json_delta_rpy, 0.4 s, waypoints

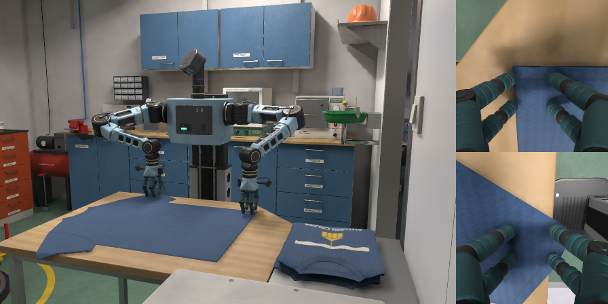R 294 -137 18, 0 0 -100, -100 0 0, 33, tips 19 -25 131, 19 25 131, -19 25 131, -19 -25 131. L 392 362 18, 0 0 -100, 100 0 0, 33, tips 19 25 131, 19 -25 131, -19 -25 131, -19 25 131. Base. Camera 1842 750 493, -94 -31 -16, -31 95 0

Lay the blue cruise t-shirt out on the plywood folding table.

{"right": {"position": {"x": 0.3, "y": -0.5, "z": -4.3}, "grip": 0.31, "thumb": {"thumb_x": 0.0, "thumb_y": -0.2, "thumb_z": 0.0}, "index": {"index_x": 0.0, "index_y": 0.9, "index_z": 0.3}, "middle": {"middle_x": 0.0, "middle_y": 0.9, "middle_z": 0.3}, "ring": {"ring_x": 0.0, "ring_y": -0.9, "ring_z": 0.3}}, "left": {"position": {"x": 0.0, "y": -0.2, "z": -4.1}, "thumb": {"thumb_x": 0.0, "thumb_y": -0.1, "thumb_z": 0.2}, "index": {"index_x": 0.0, "index_y": -0.1, "index_z": 0.0}, "middle": {"middle_x": 0.0, "middle_y": -0.1, "middle_z": 0.0}, "ring": {"ring_x": 0.0, "ring_y": 0.5, "ring_z": 0.4}}, "base": {"forward": 0.0, "left": -0.2, "turn_left": 0.0}}
